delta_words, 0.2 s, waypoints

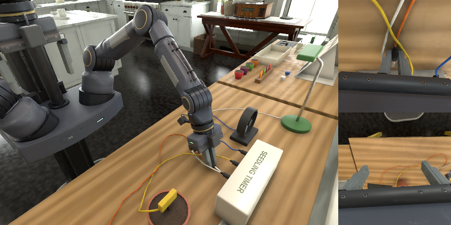R -291 180 408, 0 100 0, 60 0 80, 110. L 120 505 423, 22 94 -26, 77 0 64, 13. Base. Camera 529, -2 58 82, 100 3 0

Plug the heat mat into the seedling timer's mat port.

R right 0 L left 4 up 33 near 10 ccw 1 close 12 B500500500
